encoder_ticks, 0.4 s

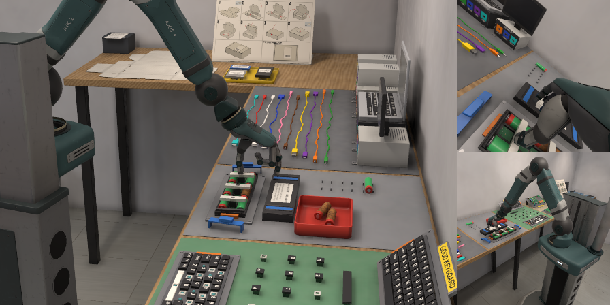R joints 70 28 121 -6 9, 254 -478 46, 9 4 -100, 21 -98 -2, 49, tips 15 2 124, 15 88 126, 6 44 74. Torso joints 625. Base. Camera -1256 -999 681, 87 35 -35, 37 -93 0
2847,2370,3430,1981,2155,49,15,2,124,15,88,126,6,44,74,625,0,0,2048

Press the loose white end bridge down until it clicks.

2847,2396,3449,1913,2153,33,15,14,126,15,88,126,6,44,74,623,0,0,2048
